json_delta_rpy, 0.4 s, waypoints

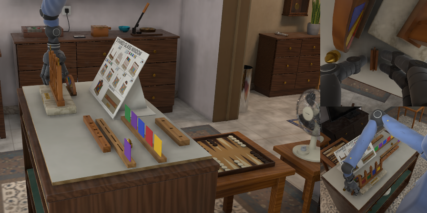R 582 192 35, -1 -1 -100, -91 -41 2, 27, tips 0 -25 176, 15 24 178, -15 24 178. Base. Camera 349 -1748 610, 36 87 -34, 93 -37 4

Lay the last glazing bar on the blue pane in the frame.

{"arm": {"position": {"x": 0.0, "y": -0.2, "z": -0.3}, "rotation": {"roll": 0.2, "pitch": 0.0, "yaw": -0.7}, "grip": 0.11, "thumb": {"thumb_x": 0.0, "thumb_y": 5.1, "thumb_z": 0.0}, "index": {"index_x": 0.0, "index_y": -5.0, "index_z": 0.0}, "middle": {"middle_x": 0.0, "middle_y": -4.0, "middle_z": 0.0}}, "base": {"forward": 0.0, "left": 0.7, "turn_left": 0.0}}
